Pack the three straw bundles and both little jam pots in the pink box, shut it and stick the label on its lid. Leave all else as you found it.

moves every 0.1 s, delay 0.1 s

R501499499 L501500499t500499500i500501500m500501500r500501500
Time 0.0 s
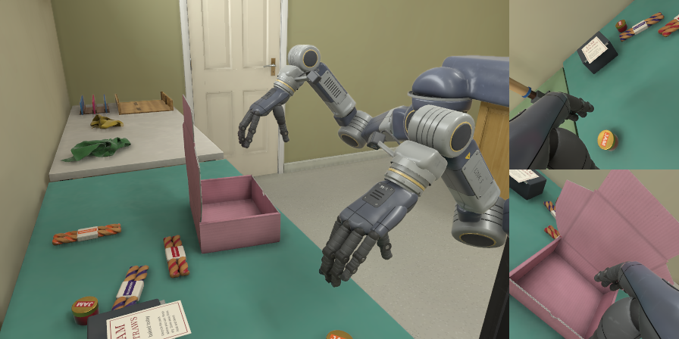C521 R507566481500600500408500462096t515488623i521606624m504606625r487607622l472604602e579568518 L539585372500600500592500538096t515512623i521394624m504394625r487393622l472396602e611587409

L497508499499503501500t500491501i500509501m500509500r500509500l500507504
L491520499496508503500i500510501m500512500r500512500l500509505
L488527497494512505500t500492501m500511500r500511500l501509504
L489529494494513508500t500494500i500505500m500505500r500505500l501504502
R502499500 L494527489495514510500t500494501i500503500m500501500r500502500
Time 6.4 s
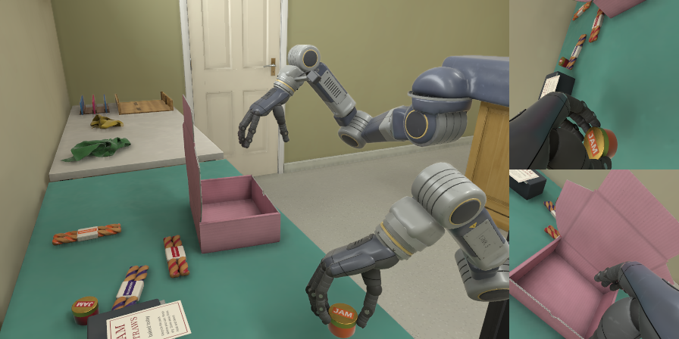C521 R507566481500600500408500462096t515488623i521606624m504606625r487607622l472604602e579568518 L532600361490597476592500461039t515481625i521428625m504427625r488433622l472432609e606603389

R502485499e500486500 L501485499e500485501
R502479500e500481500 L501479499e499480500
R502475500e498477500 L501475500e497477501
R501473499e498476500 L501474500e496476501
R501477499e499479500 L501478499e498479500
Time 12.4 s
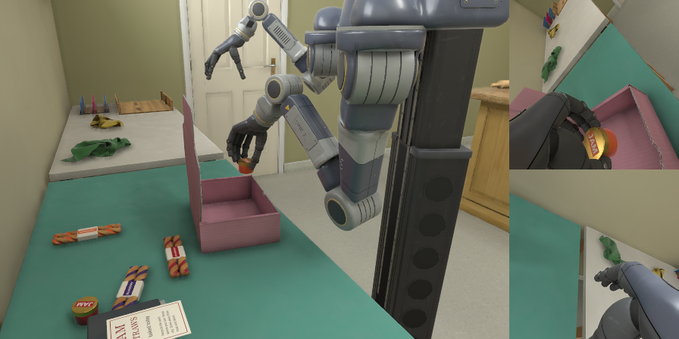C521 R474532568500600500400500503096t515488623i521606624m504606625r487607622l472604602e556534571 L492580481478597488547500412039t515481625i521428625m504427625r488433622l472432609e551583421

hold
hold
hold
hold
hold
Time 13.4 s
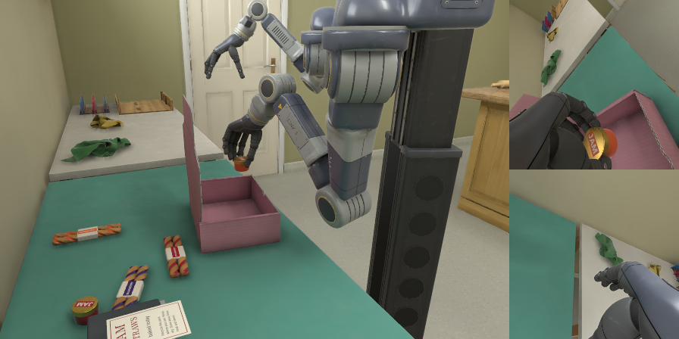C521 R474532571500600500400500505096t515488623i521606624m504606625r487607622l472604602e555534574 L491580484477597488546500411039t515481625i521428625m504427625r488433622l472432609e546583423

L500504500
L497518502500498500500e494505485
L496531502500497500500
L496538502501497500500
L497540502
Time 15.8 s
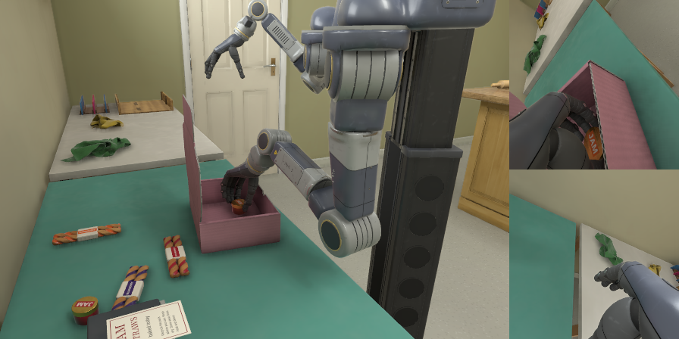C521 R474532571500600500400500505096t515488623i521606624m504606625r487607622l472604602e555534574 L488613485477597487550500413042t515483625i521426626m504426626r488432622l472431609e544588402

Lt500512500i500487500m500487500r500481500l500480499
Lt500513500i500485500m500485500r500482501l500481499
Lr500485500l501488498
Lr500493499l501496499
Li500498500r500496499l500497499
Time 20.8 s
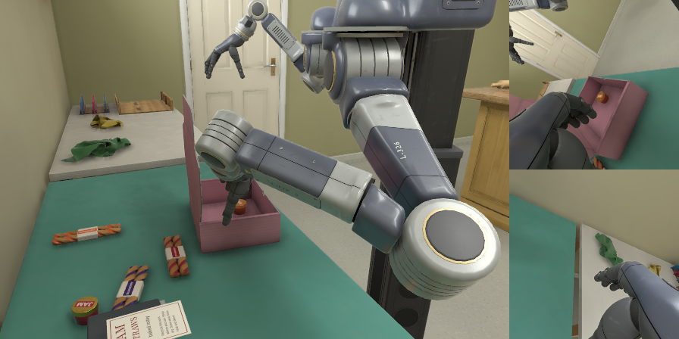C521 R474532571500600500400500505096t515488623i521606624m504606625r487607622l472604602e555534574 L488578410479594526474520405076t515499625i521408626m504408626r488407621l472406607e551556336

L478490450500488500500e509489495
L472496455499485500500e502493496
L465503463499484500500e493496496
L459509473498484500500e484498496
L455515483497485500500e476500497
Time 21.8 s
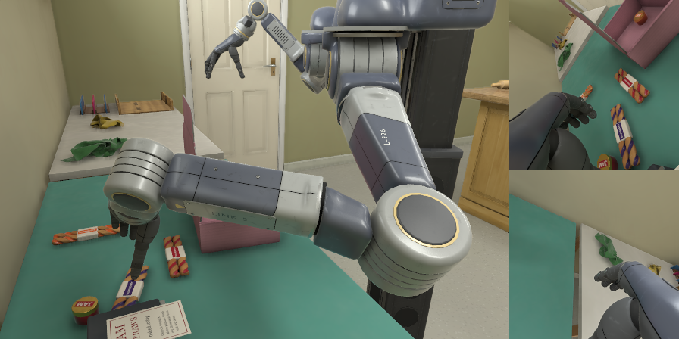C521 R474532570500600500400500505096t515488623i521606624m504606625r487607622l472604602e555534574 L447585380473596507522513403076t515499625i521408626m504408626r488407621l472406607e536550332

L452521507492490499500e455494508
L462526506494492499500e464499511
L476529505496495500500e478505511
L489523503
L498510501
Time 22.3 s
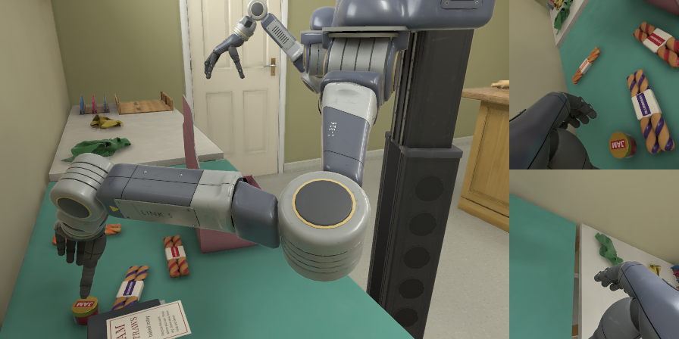C521 R474532571500600500400500505096t515488623i521606624m504606625r487607622l472604602e555535574 L424598381476597491537501407076t515499625i521408626m504408626r488407621l472406607e516548336

hold
L502500500500500500500
Lt500501500r500501500l500501500
L499507501t500496500i500504500m500505500r500505500l500504502
L498517502t500496500
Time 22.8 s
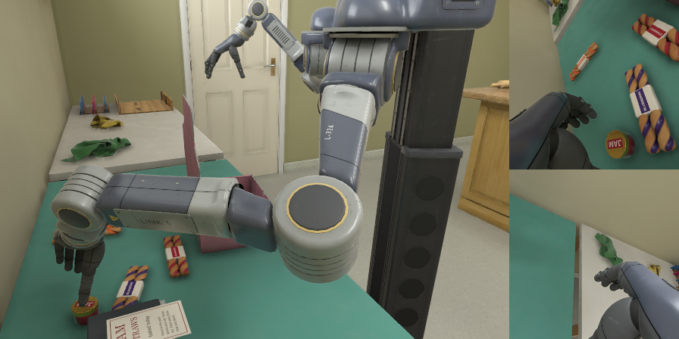C521 R474532570500600500400500505096t515488623i521606624m504606625r487607622l472604602e555534574 L423601382476597491538501407077t515499625i521408626m504408626r488407621l472406608e515550337

L498522502i500504500m500505500r500505500l500509501
L499522501t500497500i500504500m500505500r500505500l500507501
L500519501t500497500i500504500m500505500r500505500l500505500
L500514501t500497500i500504500m500505500r500505500l500504500
L501509500t500497500i500504500m500505500r500505500l500504500e498500502
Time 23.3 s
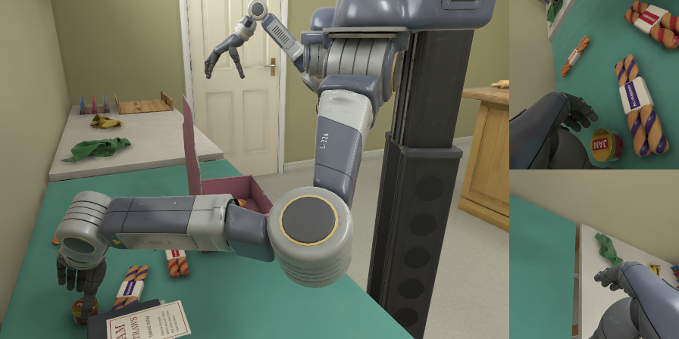C521 R474532570500600500400500505096t515488623i521606624m504606625r487607622l472604602e555534574 L422612383476597491537501407064t515494625i521414626m504416626r488416621l472416609e515555340

L501505499t500496500i500504500m500506500r500505500l500504500e499499500
L501502499t500496500i500505500m500506500r500505500l500504500
Lt500496500i500505500m500506500r500505500l500504500
Lt500496500i500505500m500506500r500505500l500504500
Lt500496500i500506500m500506500r500505500l500504500
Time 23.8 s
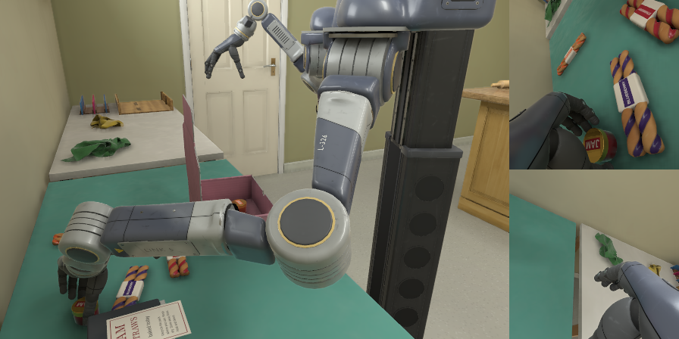C521 R474532570500600500400500505096t515488623i521606624m504606625r487607622l472604602e555534574 L422615383476597491537501407051t515489625i521421626m504425626r488423621l472423609e515555341

Lt500495500i500506500m500506500r500505500l500505500
Lt500495500i500506500m500506500r500505500l500505500
Lt500499500i500506500m500501500r500505500l500505500
Li500506500m500500499r500505500l500505500
L501494499i500506500r500505500l500505500
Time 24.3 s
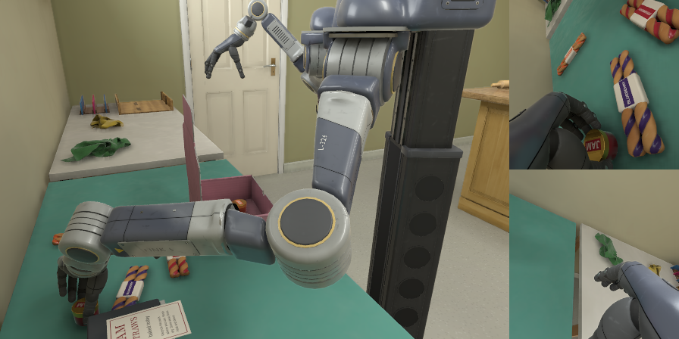C521 R474532570500600500400500505096t515488623i521606624m504606625r487607622l472604602e555534574 L422614383476597491537501407040t515485625i521430626m504431626r488431621l472431609e515555341

L501486499t500495499i500502499m500503499r500505500l500504500
L506476500501502501500t500492499i500502499
L514468501503505501500
L524465501505508502500e518494489
L534466501507512502500m500503499e526497489
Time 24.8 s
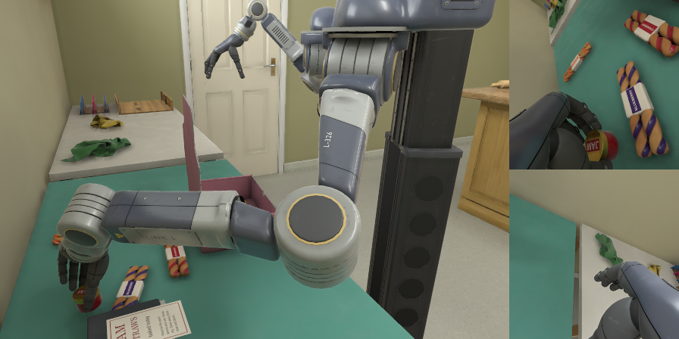C521 R474532570500600500400500505096t515488623i521606624m504606625r487607622l472604602e555534574 L425605383475597494534503406038t515485624i521432626m504431626r488438621l472436609e517553338

L540469502509514502500e528501492
L542473503509515501500e527503495
L541477503508516501500e523503497
L540481503508517500500e520502498
L540484505508517499500e517502499
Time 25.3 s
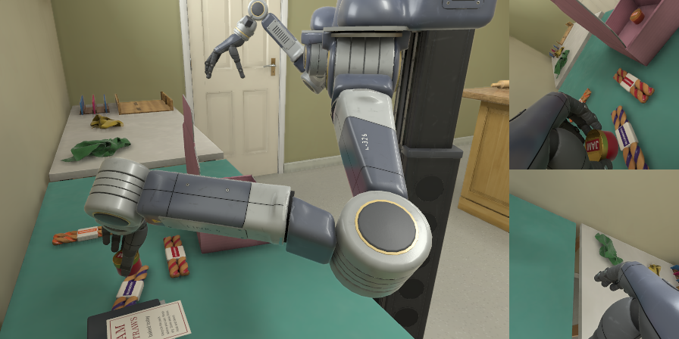C521 R474532570500600500400500505096t515488623i521606624m504606625r487607622l472604602e555534574 L445589385472595515509518402038t515485624i521432626m504431626r488438621l472436609e532553334

L540486506507517499500e515502500
L541488508506517499500e514501500
L542490511505517499500e513501500
L543492517504516499500e513503502
L543494523504515499500e514506504
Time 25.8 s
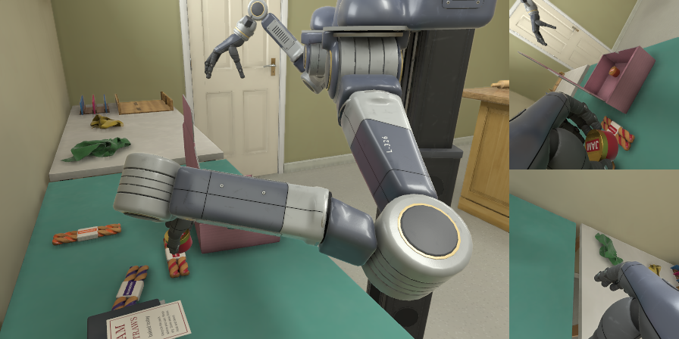C521 R474532570500600500400500505096t515488623i521606624m504606625r487607622l472604602e555534574 L468581390480592534478529407038t515485624i521432626m504431626r488438621l472436609e542554334

L540496531503509499500e515507506
L534499539
L525501545500496499500
L518502549499491500500
L512503551498487500500e504512511
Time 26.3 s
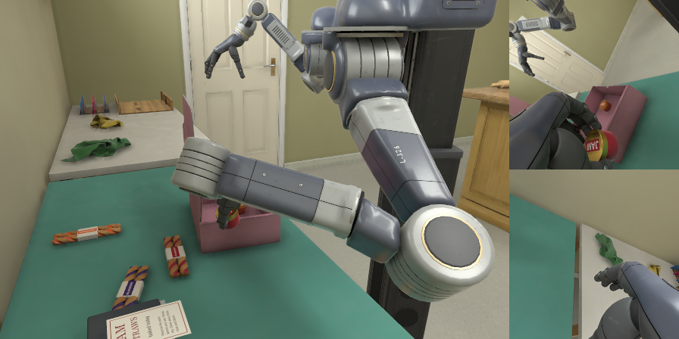C521 R474532570500600500400500505096t515488623i521606624m504606625r487607622l472604602e555534574 L487580410485591539468533411038t515485624i521432626m504431626r488438621l472436609e550560339

L506503552497485500500e495511509
L501504552496484501500e484515513
L498505553496483501500e474522520
L494505553496484501500e466531534
L490505552495485501500e465537553
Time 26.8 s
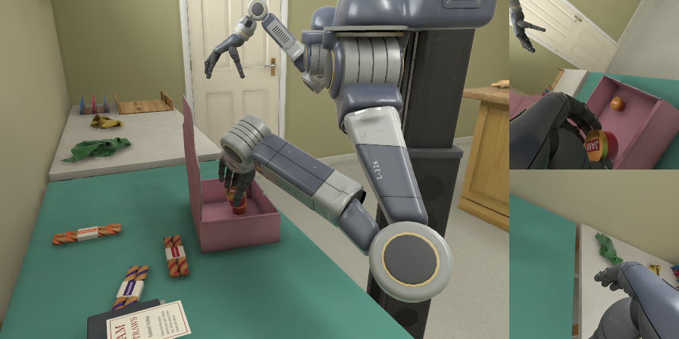C521 R474532571500600500400500505096t515488623i521606624m504606625r487607622l472604602e555534574 L489583439476593526494526404038t515485624i521432626m504431626r488438621l472436609e544569347

L490505543495488500500e476533558
L492504530496492500500
L493504521496494500500
L493504518497495500500e503514543
L494505517497496500500e499509533
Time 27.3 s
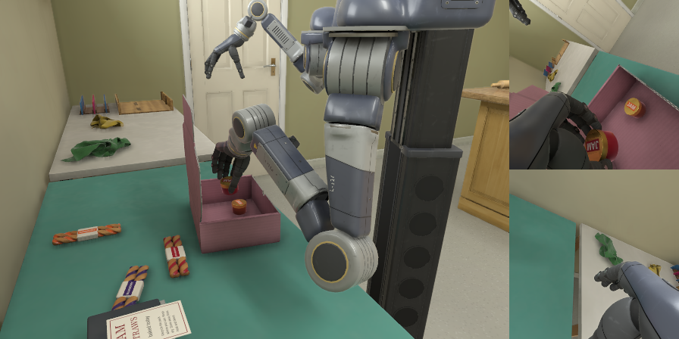C521 R474532571500600500400500505096t515488623i521606624m504606625r487607622l472604602e555534574 L483585459472595513513517402038t515485624i521432626m504431626r488438621l472436609e533584373

L494507519496496499500e475499513
L490508523495496499500e450489500
L488508527495496500500e442483501
L487510528495496500500e450483511
L485519531495497499500e461486520
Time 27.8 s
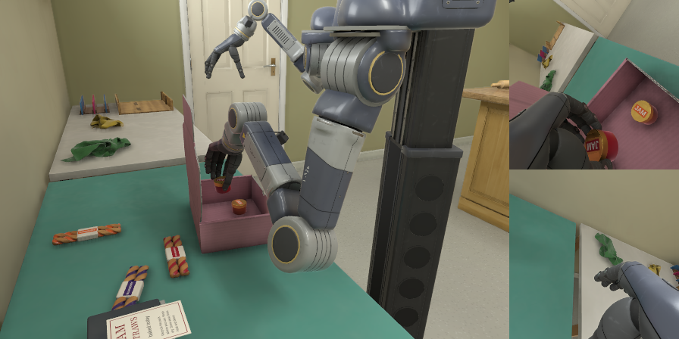C521 R474532571500600500400500505096t515488623i521606624m504606625r487607622l472604602e555534574 L478590471473596502522508403038t515485624i521432626m504431626r488438621l472436609e515582381

L486528530495497499500
L492531517496498499500
L498528504
L502517498
L502505498
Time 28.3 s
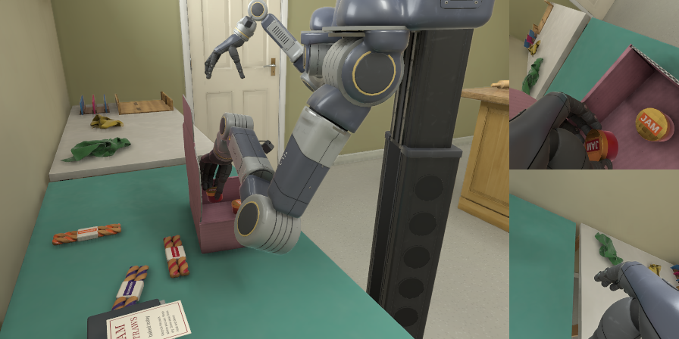C521 R474532571500600500400500505096t515488623i521606624m504606625r487607622l472604602e555534574 L471604482475597493527499404038t515485624i521432626m504431626r488438621l472436609e505578389

hold
hold
L501507499
L502514499
L502516499
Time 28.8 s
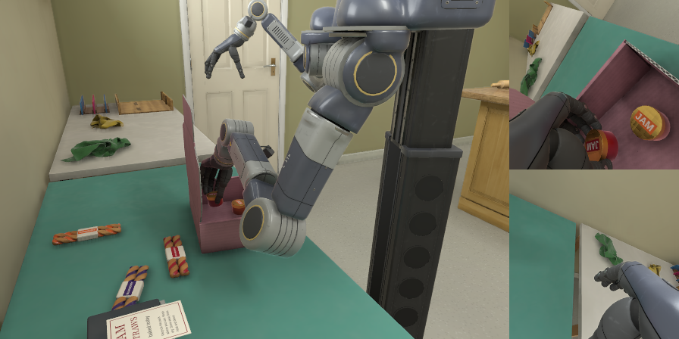C521 R474532571500600500400500505096t515488623i521606624m504606625r487607622l472604602e555534574 L471606482475597493526500403038t515485624i521432626m504431626r488438621l472436609e507579388

L502513499
L501509499
L501506499
hold
L501500499
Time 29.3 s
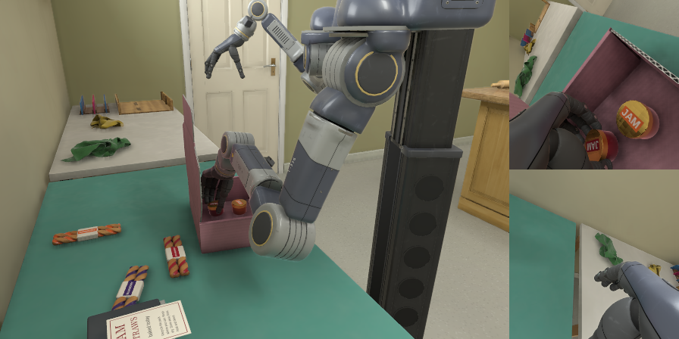C521 R474532571500600500400500505096t515488623i521606624m504606625r487607622l472604602e555534574 L472613482475597493526500403038t515485624i521432626m504431626r488438621l472436609e511581388

hold
hold
Lt500497500i500502500m500502500
Lt500501500i500501500m500501500
Lt500502500i500498500m500498500r500498500l500498500
Lt500502500i500497500m500497500r500497500l500497500
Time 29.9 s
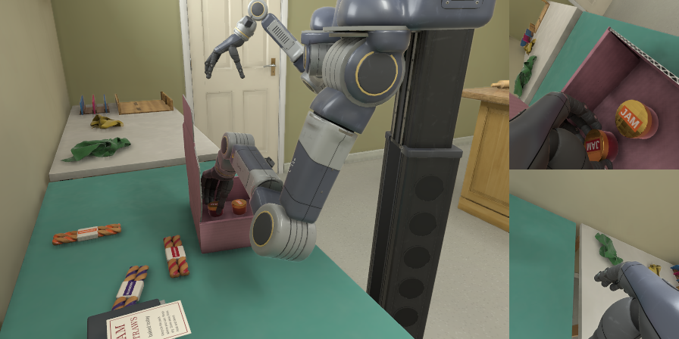C521 R474532571500600500400500505096t515488623i521606624m504606625r487607622l472604602e555534574 L472613482475597493526500403039t515486625i521432626m504431626r488438621l472436609e511581388

Lt500503500i500495500m500495500r500495500l500495500
Lt500506500i500488500m500490500r500490500l500489500
Lt500513500i500482500m500484500r500476500l498476499
Lt500512500i500482500m500483500r500477501l500479499
Lt500506499r500483500l502488498
